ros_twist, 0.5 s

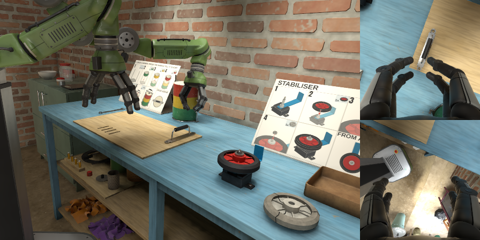R 368 -122 219, 2 4 -100, 93 -38 1, 126, tips 18 -74 147, 18 74 147, -18 74 147, -18 -74 147. L 624 217 134, -11 -32 -94, -90 43 -4, 27, tips 19 22 147, 18 -21 147, -18 -22 147, -18 22 147. Base. Camera 541 -819 396, 3 95 -29, 100 -2 4

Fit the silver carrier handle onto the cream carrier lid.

right_twist: {linear: {x: 0.000, y: 0.000, z: 0.000}, angular: {x: 0.00, y: 0.00, z: 0.00}}
right_gripper: {position: 0.126}
right_thumb: {thumb_x: 0.000, thumb_y: 0.000, thumb_z: 0.000}
right_index: {index_x: 0.000, index_y: 0.000, index_z: 0.000}
right_middle: {middle_x: 0.000, middle_y: 0.000, middle_z: 0.000}
right_ring: {ring_x: 0.000, ring_y: 0.000, ring_z: 0.000}
left_twist: {linear: {x: -0.047, y: -0.043, z: -0.048}, angular: {x: 0.17, y: -0.05, z: -0.57}}
left_gripper: {position: 0.028}
left_thumb: {thumb_x: 0.000, thumb_y: 0.000, thumb_z: 0.000}
left_index: {index_x: 0.000, index_y: 0.000, index_z: 0.000}
left_middle: {middle_x: 0.000, middle_y: 0.000, middle_z: 0.000}
left_ring: {ring_x: 0.000, ring_y: 0.000, ring_z: 0.000}
cmd_vel: {linear: {x: 0.000, y: 0.000}, angular: {z: 0.000}}
